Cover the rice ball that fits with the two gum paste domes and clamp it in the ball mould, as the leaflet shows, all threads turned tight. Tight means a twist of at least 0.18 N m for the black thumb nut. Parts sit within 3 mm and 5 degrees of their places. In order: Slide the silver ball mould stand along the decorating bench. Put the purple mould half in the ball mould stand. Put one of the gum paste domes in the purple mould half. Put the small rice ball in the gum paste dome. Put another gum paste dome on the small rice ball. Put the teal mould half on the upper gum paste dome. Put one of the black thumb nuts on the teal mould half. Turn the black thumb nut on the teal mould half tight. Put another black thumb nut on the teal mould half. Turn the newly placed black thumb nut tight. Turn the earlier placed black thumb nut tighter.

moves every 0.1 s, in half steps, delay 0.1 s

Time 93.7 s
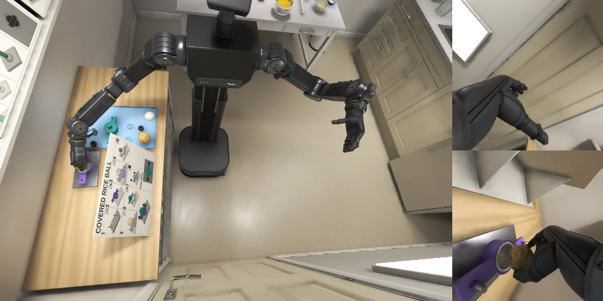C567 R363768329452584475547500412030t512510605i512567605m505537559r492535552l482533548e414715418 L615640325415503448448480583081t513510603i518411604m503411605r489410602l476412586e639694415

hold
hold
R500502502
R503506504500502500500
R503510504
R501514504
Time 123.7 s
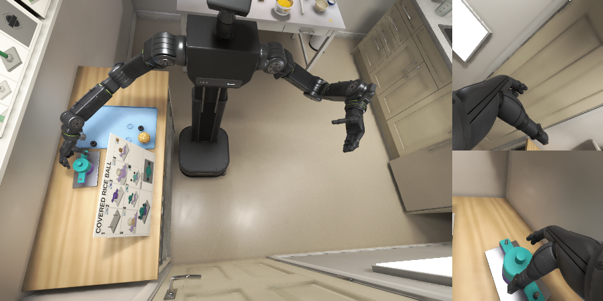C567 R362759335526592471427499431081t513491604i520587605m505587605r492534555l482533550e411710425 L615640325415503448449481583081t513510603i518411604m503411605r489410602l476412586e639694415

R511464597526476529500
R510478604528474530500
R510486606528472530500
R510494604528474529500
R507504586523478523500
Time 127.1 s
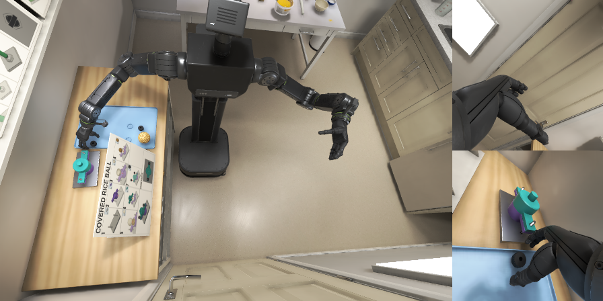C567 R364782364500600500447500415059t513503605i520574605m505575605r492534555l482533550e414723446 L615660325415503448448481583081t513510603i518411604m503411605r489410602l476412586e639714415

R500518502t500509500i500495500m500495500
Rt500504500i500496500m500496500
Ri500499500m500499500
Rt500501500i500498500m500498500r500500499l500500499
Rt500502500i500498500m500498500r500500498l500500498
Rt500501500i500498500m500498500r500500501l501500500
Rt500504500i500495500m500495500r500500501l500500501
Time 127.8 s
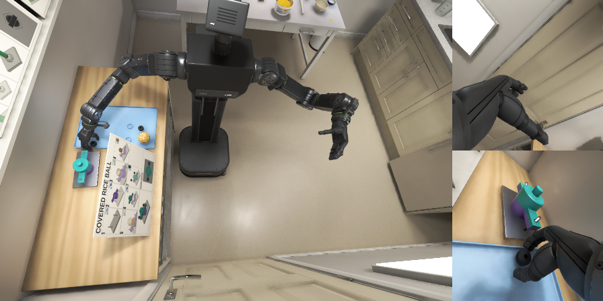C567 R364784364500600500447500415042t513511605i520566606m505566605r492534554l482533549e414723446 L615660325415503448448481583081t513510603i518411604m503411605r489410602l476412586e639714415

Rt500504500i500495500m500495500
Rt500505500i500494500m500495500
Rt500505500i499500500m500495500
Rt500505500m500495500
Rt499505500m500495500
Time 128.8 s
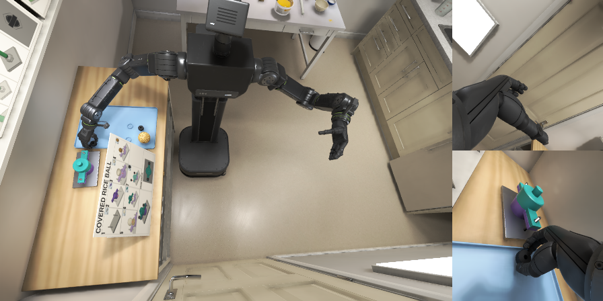C567 R364784364500600500447500415025t513522605i520562606m505557606r492534555l482533550e414723446 L615660325415503448448481583081t513510603i518411604m503411605r489410602l476412586e639714415

R500490502t502520493i499491498m499488495r500500497
R500470500t501519494i499492498m499486495l501500498
R500444500t500518494r500500498
R500420500r500500498l500500498
R500398498500498500500r500500498l500500498
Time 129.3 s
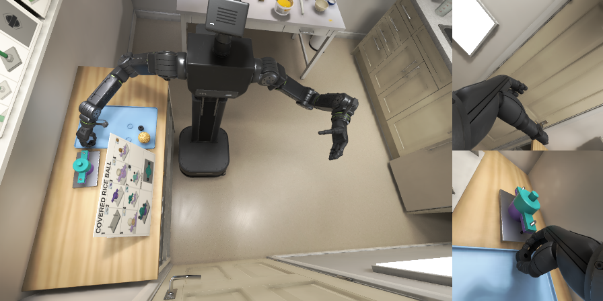C567 R364777364500600500447500415021t514524604i519558605m505556606r492534552l483533547e413721447 L615660325415503448448481583081t513510603i518411604m503411605r489410602l476412586e639714415

R501384492500496500500e485472510
R501376480500490500500t499519494r500500498l500500498e481480494
R501378464500480500500
R500388443500472500500
R501408429500464498500r500501498l500501499
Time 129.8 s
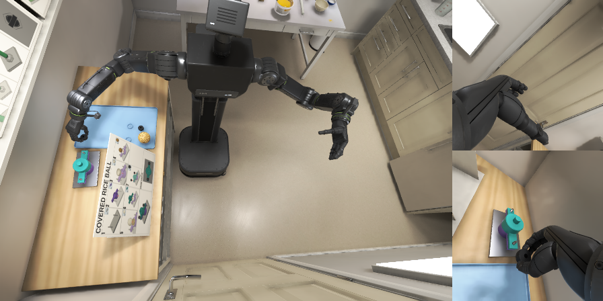C567 R364753359499600500455500411021t514524604i519558605m505556606r492534549l482533544e408715446 L615660325415503448448481583081t513510603i518411604m503411605r489410602l476412586e639714415

R499430419500458500500
R500450413500456500500
R500466411500454500500
R500478411500454500500
R502488411500454500500t499519494i500494499r499501499l500501499
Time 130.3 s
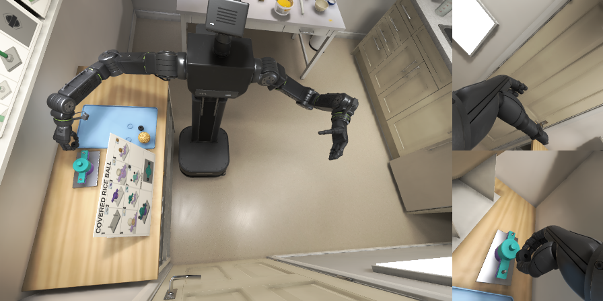C567 R364743341500600501484500401021t514524604i519558605m505556606r492535548l482534544e398707431 L615660325415503448448481583081t513510603i518411604m503411605r489410602l476412586e639714415

R502494411498454500500
R502502409498454500500
R502512411498454500500
R501524419498458500500e479436402
R497534434498466500500
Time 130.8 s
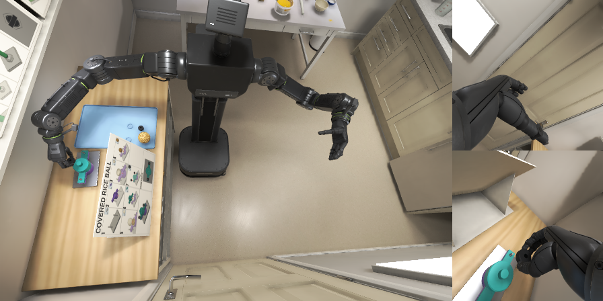C567 R365744324500600501514501401021t513524604i520558605m505556606r491535547l482535543e392700415 L615660325415503448448481583081t513510603i518411604m503411605r489410602l476412586e639714415

R491542451498474502500e501484419
R491550461498478502500e518536425
R495570466498482502500
R504588469498486500500
R507586479500490500500
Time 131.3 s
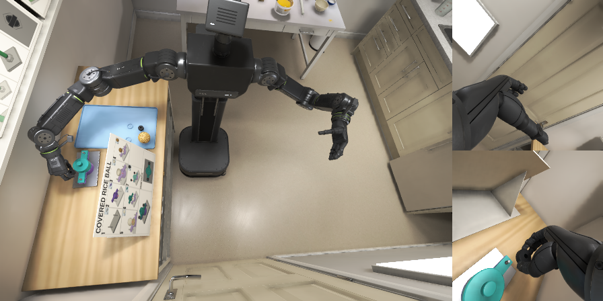C567 R364756314500600500532500405021t513524604i520558605m505556606r491535547l482535543e395702396 L615660325415503448448481583081t513510603i518411604m503411605r489410602l476412586e639714415

R509570489
R506542497
hold
R502504502
hold
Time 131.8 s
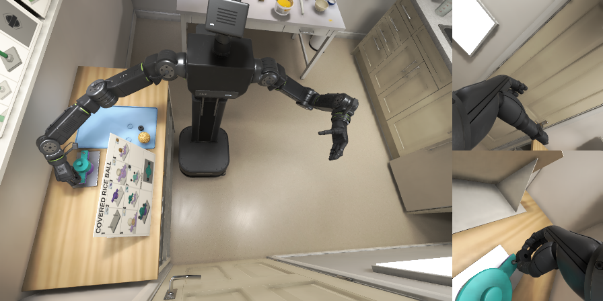C567 R365766312500600500535500406021t513524604i520558605m505556606r491535547l482535543e398707390 L615660325415503448448481583081t513510603i518411604m503411605r489410602l476412586e639714415

hold
hold
R500502502
R499506504
R497508504t499519494m500486494r500501500
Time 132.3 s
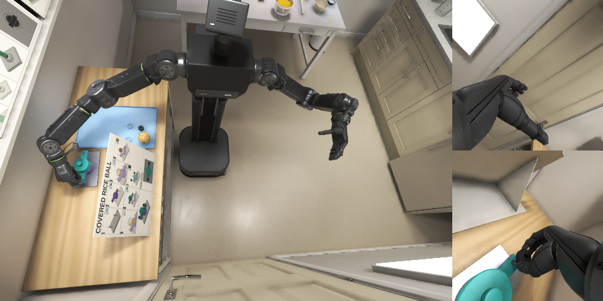C567 R365766312500600500535500406021t513524604i520558605m505556606r491535547l482535543e398707390 L615660325415503448448481583081t513510603i518411604m503411605r489410602l476412586e639714415

R499508504
R499508504
R500506502
R500506502
R500506502
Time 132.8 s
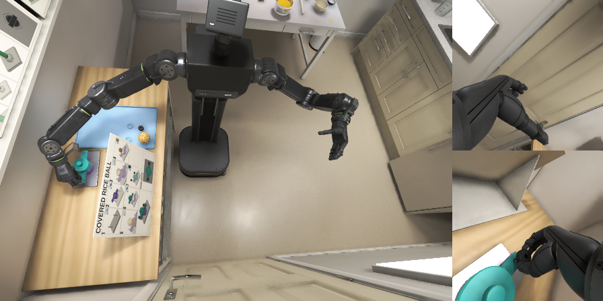C567 R364768312500600500535500406021t512523604i520557605m505556606r491536547l482535543e399708389 L615660325415503448448481583081t513510603i518411604m503411605r489410602l476412586e639714415

R500506502
R500504502
hold
hold
hold
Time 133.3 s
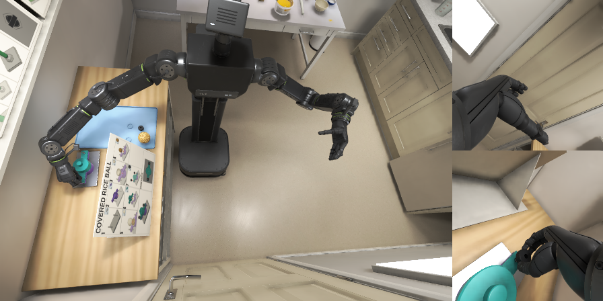C567 R364769312500600500535500406021t512523604i520557605m505556606r491536547l482535543e399709388 L615660325415503448448481583081t513510603i518411604m503411605r489410602l476412586e639714415

R500504502
R500508502
R502510502
R500510502498504500500
R500506502498516502500
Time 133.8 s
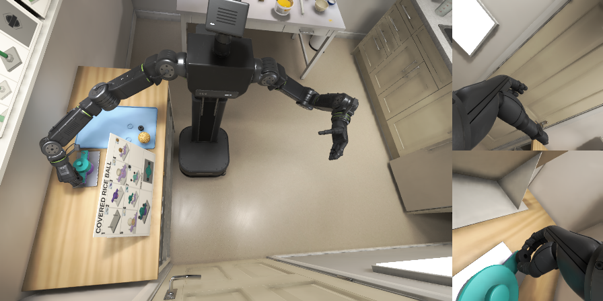C567 R364770313500600500534500406021t512523605i520557605m505555605r491536547l482535543e400709388 L615660325415503448449481583081t513510603i518411604m503411605r489410602l476412586e639714415

R498504502500530502500
R498504502500540500500
R498504502500544500500
R498504502500546498500
R500504502500546500500
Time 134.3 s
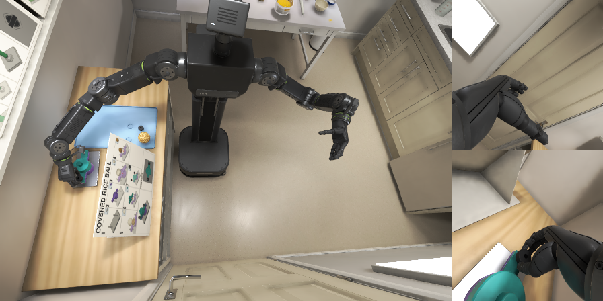C567 R364770313499600500513500401021t512523605i520557605m505555605r491536547l482535543e398709395 L616660325415503448449480583081t513510603i518411604m503411605r489410602l476412586e639714415

R498504502500546498500t501520493m500488494e483470526
R500504502498544500500
R500504502498532498500
hold
hold
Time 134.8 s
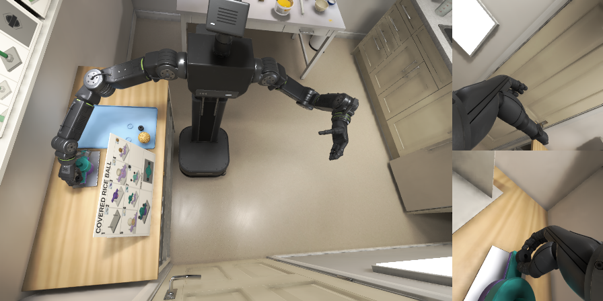C567 R365770313500600500484499401021t512523604i520556605m506555605r491536547l482535543e394703400 L615660325415503448449480583081t513510603i518411604m503411605r489410602l476412586e639714415

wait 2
Rt501516496i499497499m499491497
Rt500505499i500499500m500497499
Rt500499500i500501500m500501500
Rt500499500i500501500m500501500
Rt500499500i500502500m500502500
Rt500498500i500503500m500502500
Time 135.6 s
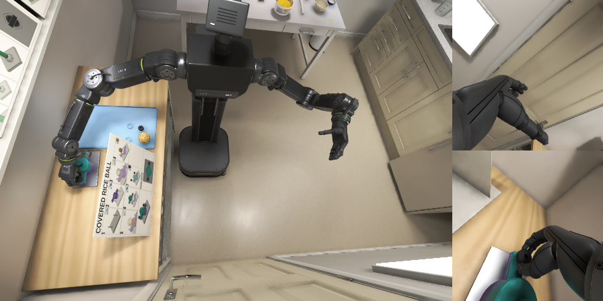C567 R364771313500600500483500401025t512520605i520558605m506557605r491536547l482535543e394703400 L615660325415503448448480583081t513510603i518411604m503411605r489410602l476412586e639714415

R500498502t500494500i500506500m500506500r500499501l500500501
Rt501492499i500507500m500507500
Rt501494500i500505500r500498505l501498504
Rm499503500r500499503l500499503
R500498500r500499506l501499505
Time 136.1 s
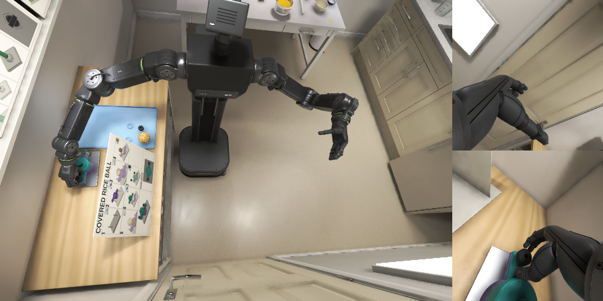C567 R364771313500600500483500401040t513512604i520565605m506565605r491534551l482533546e394703400 L615660325415503448448481583081t513510603i518411604m503411605r489410602l476412586e639714415

R499498492
R500498482t500501500m500501500r500500504l501499503
R510498472l500500501
R522496465l500500501
R518498457
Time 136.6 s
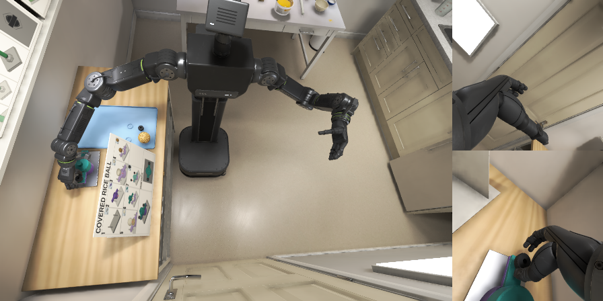C567 R365771310500600500483500401044t511509605i520565605m505566605r491534555l482533549e395705398 L615660325415503448448481583081t513510603i518411604m503411605r489410602l476412586e639714415

R505498451t502506500
R486498454t501510500
R467498464t498514499
R458500491500500502500t495512499
R458500518t494508499
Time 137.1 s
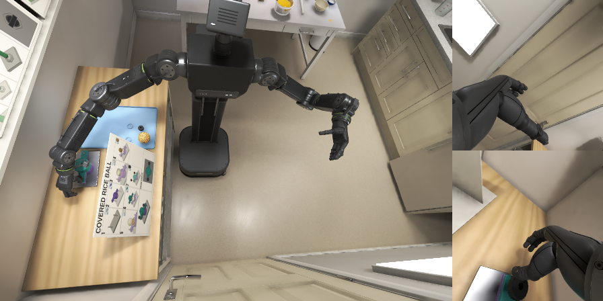C567 R363771301500600500483500401037t514516604i520565605m505566605r491534555l482533550e401710387 L616660325415503448448480583081t513510603i518411604m503411605r489410602l476412586e639714415

R473498542t498500500
R493498553t500496500
R519498548t501494501
R537498533t502493501
R545498508t504492501
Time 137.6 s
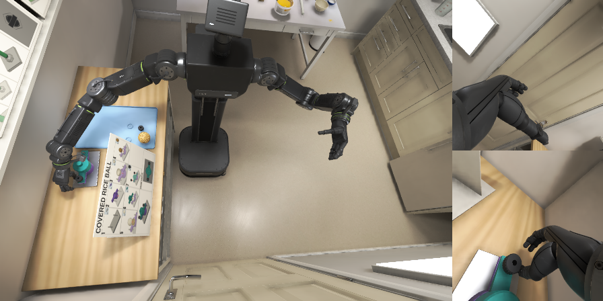C567 R361771309499600500483500401037t508516604i520565605m505566605r491534555l482533550e397707396 L615660325415503448449481584081t513510603i518411604m503411605r489410602l476412586e639714415

R547498486t506494501
R531500463t508498501
R511498450t508503500
R487498451t507508500
R469498464t502512500
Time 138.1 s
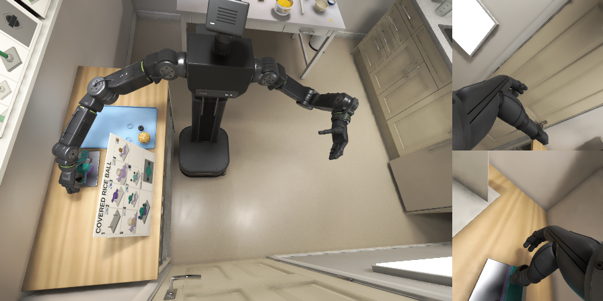C567 R366771303500600500483500401050t519503604i520565605m505566605r491534555l482533550e399709391 L616660325415503448448480583081t513510603i518411604m503411605r489410602l476412586e639714415

R458500489t498513500
R460500517t496509500
R473500542t495504500
R493500553t494500500
R517500550t493494500
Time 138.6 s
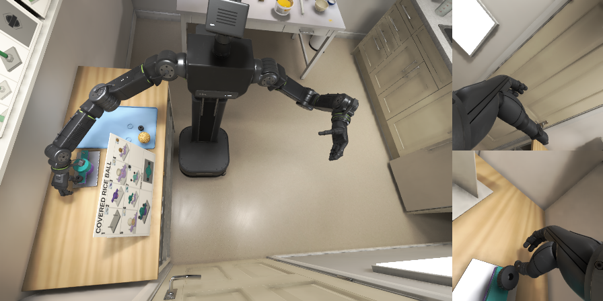C567 R360771305500600500483500402028t515525603i520565605m505566605r491534555l482533550e399709390 L615660325415503448448480583081t513510603i518411604m503411605r489410602l476412586e639714415

R535500538t496488501
R548500512t500486501
R547500486t502488501
R531500463t506493501
R511500450t508499501
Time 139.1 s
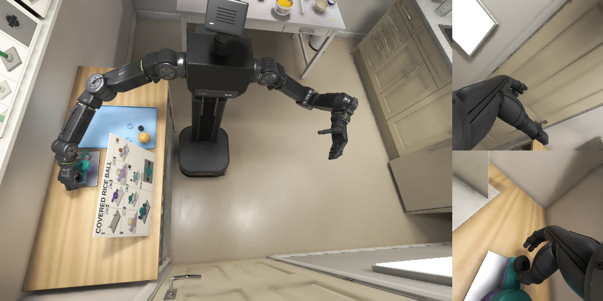C567 R366771308499600500483500401050t507503604i520565605m505566605r491534555l482533550e397707396 L615660325415503448449481584081t513510603i518411604m503411605r489410602l476412586e639714415

R488498453t508506501
R471498462t504513500
R460500487t498516500
R457502514t496515500
R471500540t494508500
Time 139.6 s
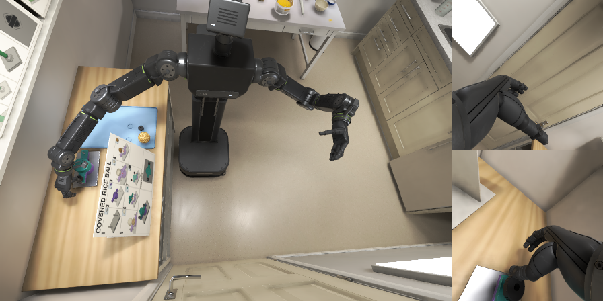C567 R362771301500600500483500402037t519516604i520565605m505566605r491534555l482533550e401710386 L616660324415503448448480583081t513510603i518411604m503411605r489410602l476412586e639714415

R491500556t492502500
R516500560t491496500
R536500558t494490501e466462575
R540500541t499487502
Rt502488501
